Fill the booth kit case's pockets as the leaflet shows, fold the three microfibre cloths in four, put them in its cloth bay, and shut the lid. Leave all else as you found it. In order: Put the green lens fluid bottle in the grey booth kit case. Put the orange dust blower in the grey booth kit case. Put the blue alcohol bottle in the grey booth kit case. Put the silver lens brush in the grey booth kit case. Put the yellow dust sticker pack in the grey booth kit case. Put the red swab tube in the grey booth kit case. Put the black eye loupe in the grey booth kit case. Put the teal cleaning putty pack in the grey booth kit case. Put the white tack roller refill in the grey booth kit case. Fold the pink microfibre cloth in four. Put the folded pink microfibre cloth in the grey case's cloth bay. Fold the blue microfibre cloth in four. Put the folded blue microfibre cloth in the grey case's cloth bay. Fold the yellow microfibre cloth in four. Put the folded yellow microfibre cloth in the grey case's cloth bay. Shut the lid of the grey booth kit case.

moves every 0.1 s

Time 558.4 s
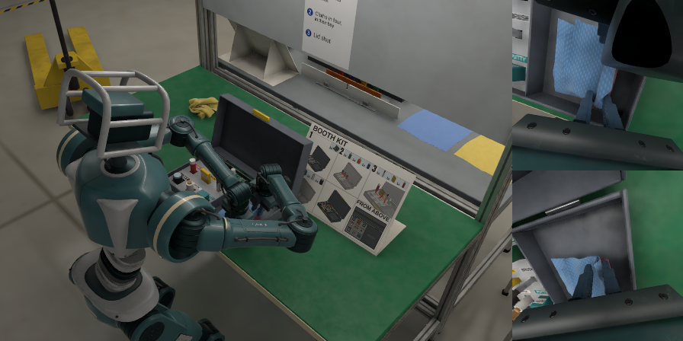C541 R504815562482597516568524431018e532753481 L486815545494596528568524431019e440742583

R505500496498500498500 L504500495498500498500
R506500494498500497500 L506500494498500498500
R506499493498500497500 L506500493498500498500
R506500493498500498500 L506499493498500497500
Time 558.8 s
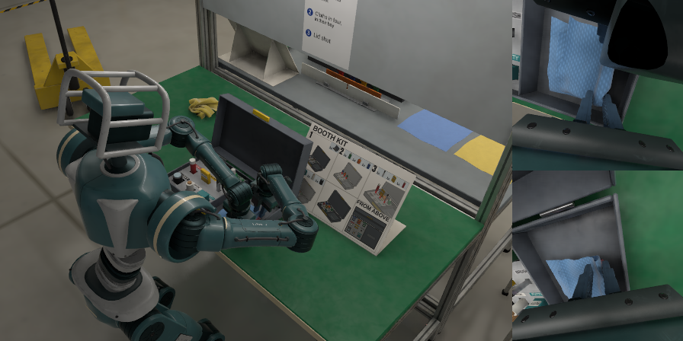C541 R506814560486598514569520430018e532752480 L488815543497597525569520430019e440742582

R506499494497500498500 L505499494498500497500
R504496496 L504496496498500498500
R502493498498500498500 L502493498498500498500
R501491498498500498500 L501490499498500498500
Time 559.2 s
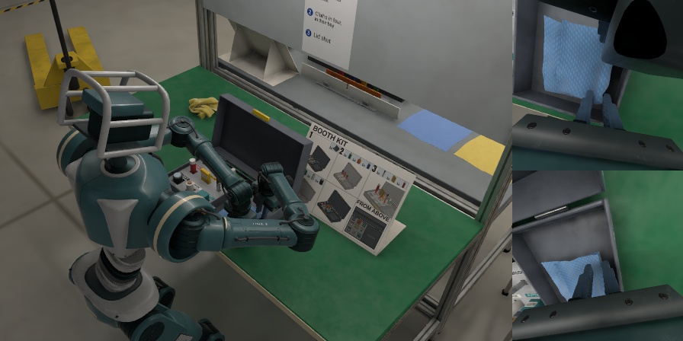C541 R508813558488599511569516429018e533750480 L490814541500597522569516430019e440742583

R500490499498500498503 L500490500498500499503
R499487501498500498500 L500488501498500498500
R498485502498500498500 L499485502498500498500
R497483503497500498500 L498483503497500497500
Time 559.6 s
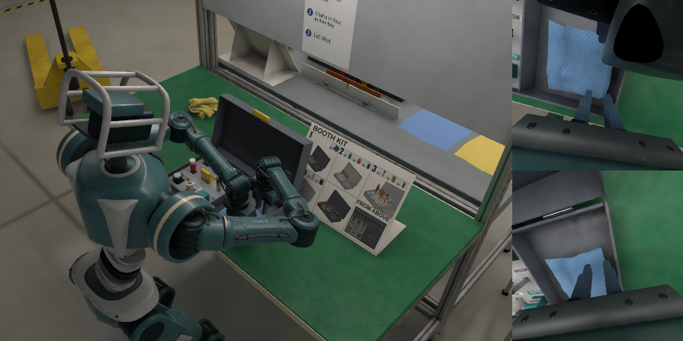C541 R508808559491599508569512429021e533748482 L490808541503598520570512429022e439739586

R496483504497500498507 L496483503497500498507
R494481507497500497500 L493480507497500498500
R490478511497500497506 L490478511497500498506
R488476513497500497500 L488477513497500497500
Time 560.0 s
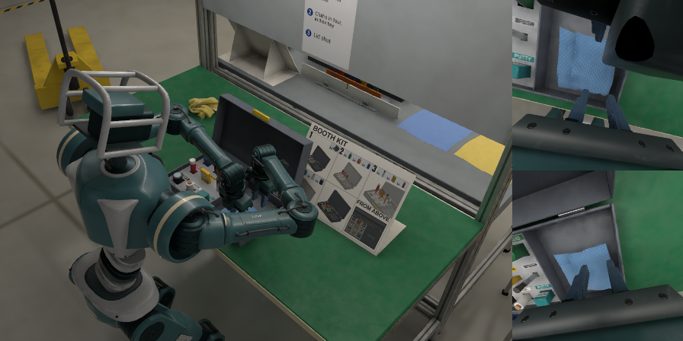C541 R505800561495600504570506428034e532744488 L487800544507599515570506429035e434735592

R487476514497499498506 L488477513497500497506
R488476513497500498500 L488476513497500497500
R488478512497500498500 L489478513498500498500
R493486508 L493486508499500499500
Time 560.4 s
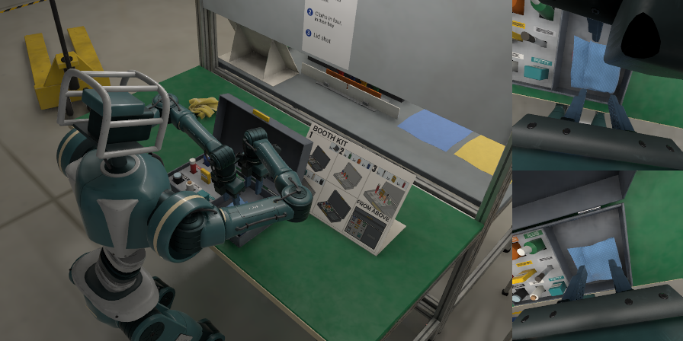C541 R501791566498600500570501428040e529738497 L483791549511599512570501429041e426730600

hold
hold
hold
R501517499500500499495 L501517499500500500495
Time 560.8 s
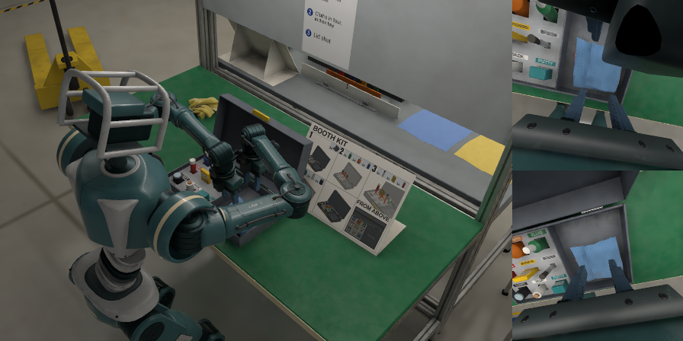C541 R500788568499600499570500428040e528738499 L482789550511599511570500429041e425729600

R503534497 L503534497
R504544495 L504543495500500500495
R504541495500500500495 L504541495
R502534496 L502534497500500500495
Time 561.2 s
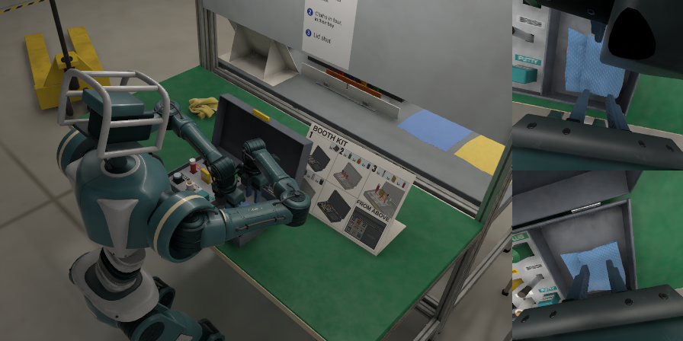C541 R501804566500600499570499429030e528745497 L483805548511599511570500429031e428738598

R501527498501500500495 L501528499
R501524499 L500524499500500500495
R501523499500500500495 L500522499
R501516500 L501516499500500500495
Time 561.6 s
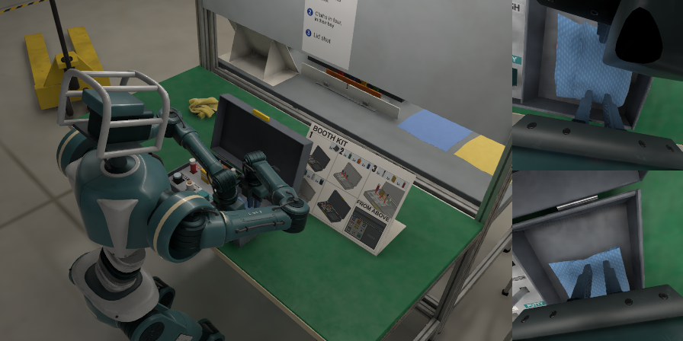C541 R501815565500600499570500429020e527750496 L483815548511599511570500429021e428743597

R500509500500500500495 L500509500
R500505500 L500505500500500499497
R500505500 L500505500
R500506500500500500497 L500505500
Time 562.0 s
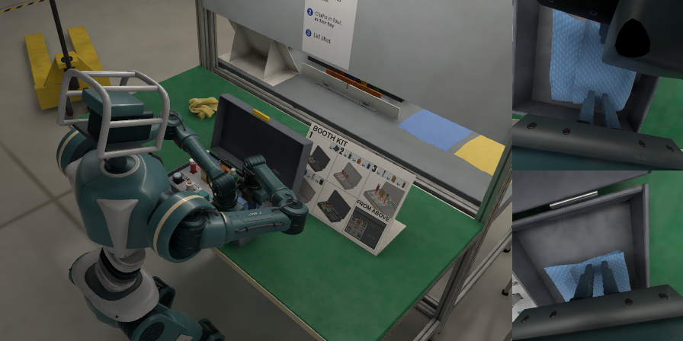C541 R501818565500600499570500429015e527752496 L484818548512599511570500429013e428745596

R500505500 L500505500
R500504500
hold
R500501500
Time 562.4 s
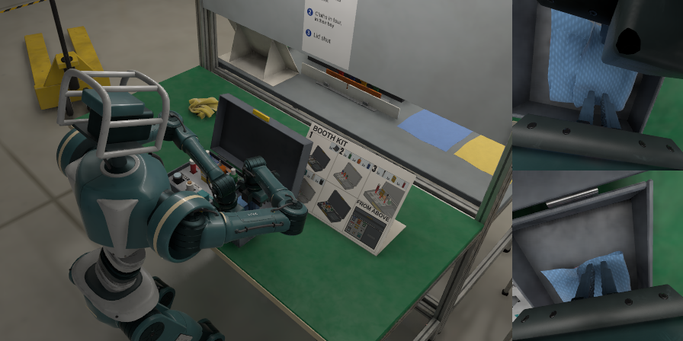C541 R501819565499600499570500429012e527752496 L484820548512599511570500429013e428746596

Re501496501
hold
hold
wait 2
L500501501
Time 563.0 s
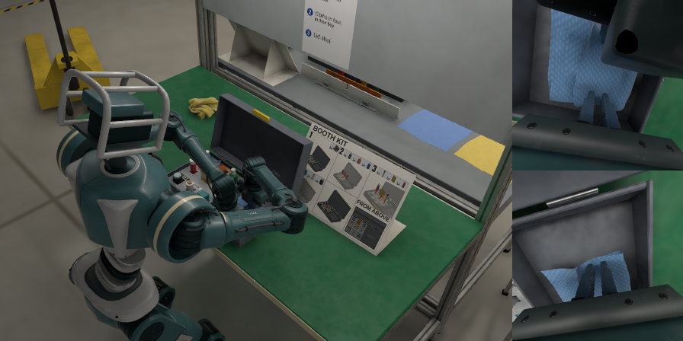C541 R501819565500600499570500429012e527751496 L484820548512599511570500429013e428746596

R500501500 L500502501
R499502502 L498502502
R497501504 L497501503
R496501504 L496500505
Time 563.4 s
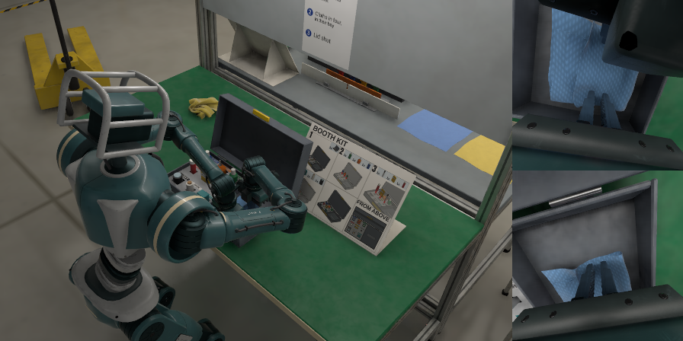C541 R501820566500600499570500429012e526752497 L483820549512599511570500429013e428746597

R495500504 L496500505
R495500505 L496501504
R496500505 L496501504
R496500504 L496500505
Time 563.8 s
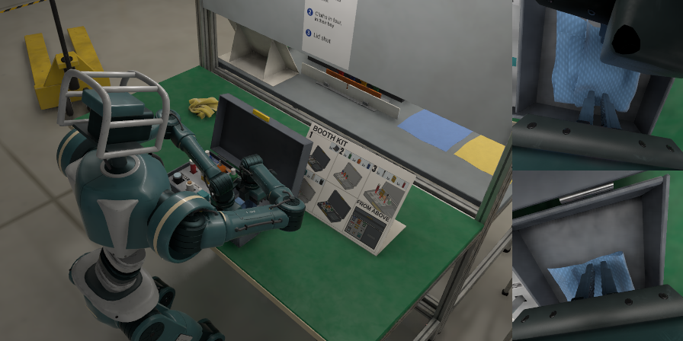C541 R499820568500600499570500429012e525752499 L481820550512599511570500429013e426746598

R496500504 L496500505
hold
L499501501
R500500500
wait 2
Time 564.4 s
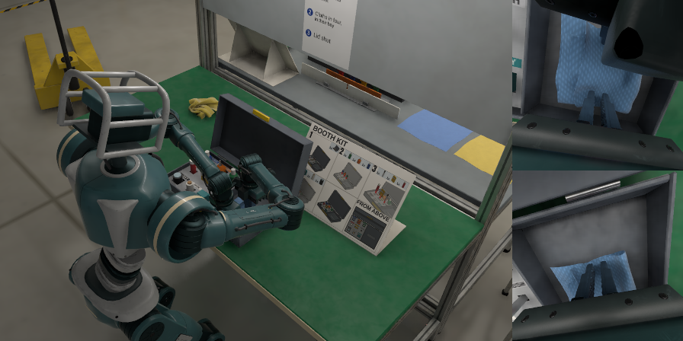C541 R498820569500600499570500429012e525752500 L480820552512599511570500429013e425745599

R498500502 L498500502
R497500503 L497500503
R496500504 L496500504
R496500504 L496501504
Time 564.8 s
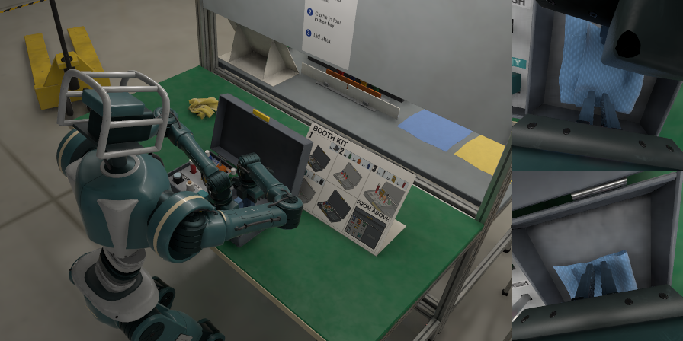C541 R497820570500600499570500429012e524752501 L479820553512599511570500429013e424745600

R496500504 L496501504
R497500504 L497500504
R497500504 L497500504
R496499504500500500503 L496498504500500501503
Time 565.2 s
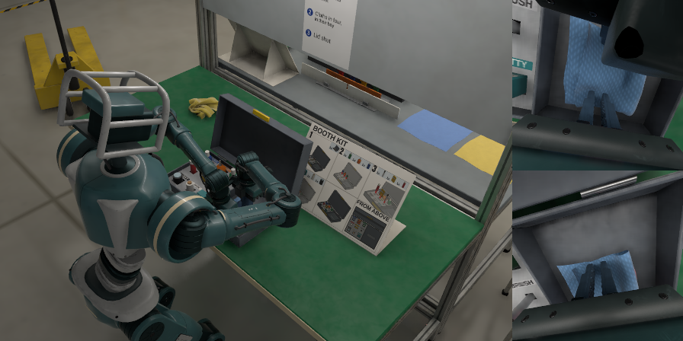C541 R495820572500600499570500429013e523752503 L477820554512599511570500429013e422745602

R497490503 L496490502500500501503
R499479502 L498480500
R500473501 L498475499
R500473501500500500510 L498473500500500500510
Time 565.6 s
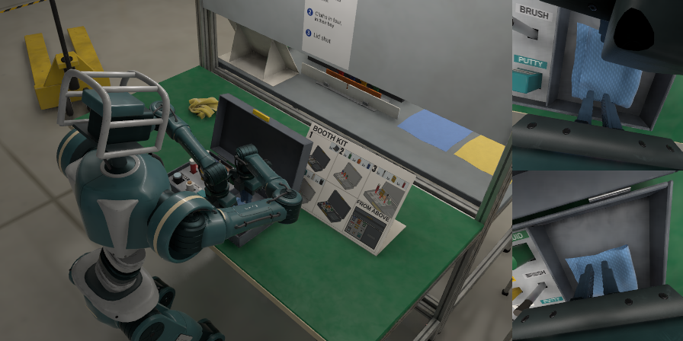C541 R495811572500600499570500429020e523749504 L476812554511599511570500429020e421741603

R500470502 L498470500
R499466501500500500511 L499466501500500500511
R500464500 L500464500
R500464500500500500511 L500464500500500500511
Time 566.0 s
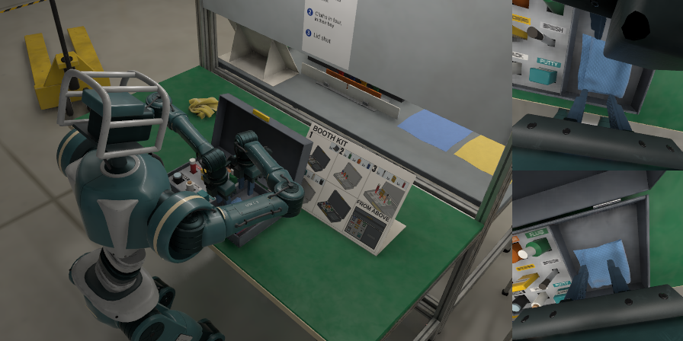C541 R494797573500600500570500429040e525742504 L476797555511599511570500429040e420733605

R499465501 L500465500
R499467501 L500467501
R500479500 L500479501
R500492500
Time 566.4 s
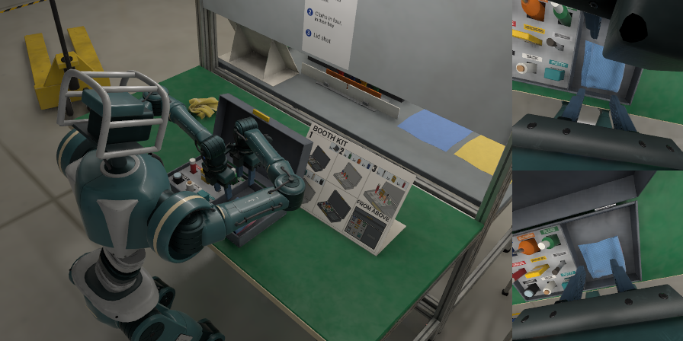C541 R494786573500600500570500429045e525736505 L476787555511599511570500429046e419727605

L500500500
hold
hold
B500501500
B500503500
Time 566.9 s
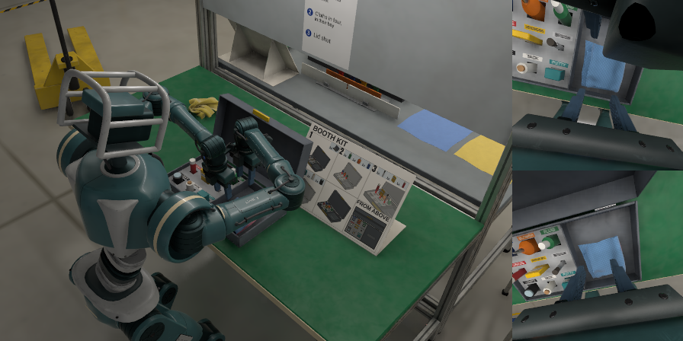C541 R494786573500600500570500429045e525736505 L476787555511599511570500429046e419727605

B500505500
B501507499
B501510499
B501512499
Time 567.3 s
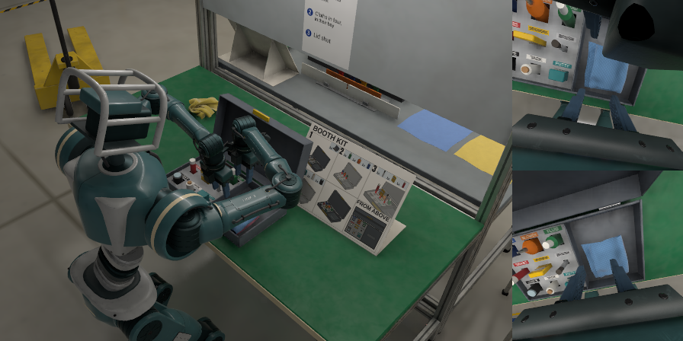C541 R492786576500600500570500428045e523736507 L474787558511599511570500428046e417727607

B501514499
B501516499
B501519499
B502521499
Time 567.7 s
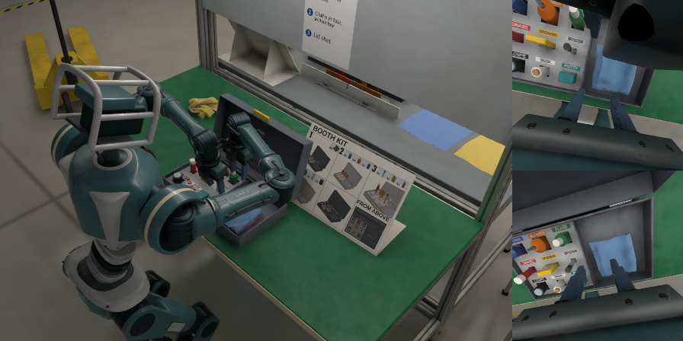C541 R487786580500600500570500428045e518736511 L469787562511599511570500428046e413727612

B502522499
B502524499
B502526499
B502528498
